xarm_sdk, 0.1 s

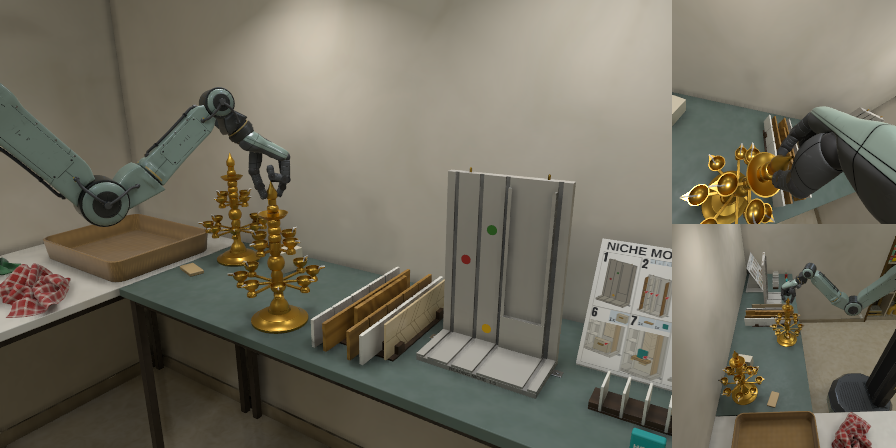R 703 -204 1170, 0 0 -100, 83 -56 0, 11, tips 16 35 149, 25 77 151, 9 54 84, -13 50 74. Base. Camera -273 -1150 1484, 76 58 -29, 60 -80 -3
arm.set_servo_cartesian([703.0, -204.4, 1170.2, -179.8, -0.1, 56.1])
arm.set_gripper_position(83)
arm.move_thumb(16.3, 34.8, 148.8)
arm.move_index(25.4, 76.5, 150.5)
arm.move_middle(8.5, 53.8, 84.5)
arm.move_ring(-13.5, 49.9, 74.3)
base.move(0.0, 0.0, 0.0)

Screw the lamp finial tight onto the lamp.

arm.set_servo_cartesian([702.6, -203.3, 1171.1, -179.8, -0.1, 56.0])
arm.set_gripper_position(0)
arm.move_thumb(24.5, 52.4, 143.9)
arm.move_index(23.9, 60.5, 145.9)
arm.move_middle(8.5, 53.7, 84.5)
arm.move_ring(-13.4, 49.9, 73.5)
base.move(-0.1, 0.0, 0.0)
